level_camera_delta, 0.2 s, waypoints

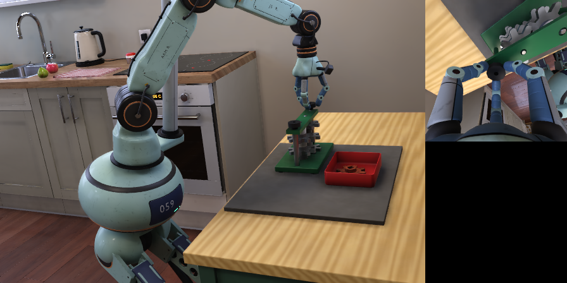R 258 417 1532, 0 100 0, -100 0 -6, 33, tips 0 -24 147, 21 12 147, -22 13 147. Base. Camera 587, -4 31 95, 99 12 0

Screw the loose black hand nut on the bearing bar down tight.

R500500500500547500484t500505498i495497497m508495497
